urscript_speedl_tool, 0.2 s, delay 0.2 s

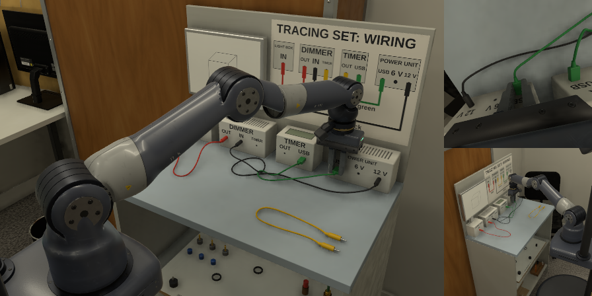R 295 616 991, 1 100 1, -84 0 55, 16. Base. Camera 663, -1 48 88, 100 3 0

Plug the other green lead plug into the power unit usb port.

speedl(in_tool([0.000, 0.000, 0.000, 0.00, 0.00, 0.00]), a=5)
rq_move(190)
set_base([-0.002, 0.001, 0.00])
